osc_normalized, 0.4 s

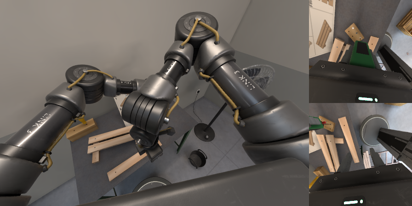R 268 -17 299, 0 0 -100, -92 -40 0, 54. L 475 -57 184, 0 0 -100, -91 -42 0, 42. Base. Camera 127 -13 767, 66 -12 -74, -17 -98 0

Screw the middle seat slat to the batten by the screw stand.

[0.000, 0.000, 0.000, 0.000, 0.000, 0.000, 0.01, 0.003, 0.003, 0.158, 0.000, 0.000, 0.000, 0.42, 0.000, 0.000, 0.000]
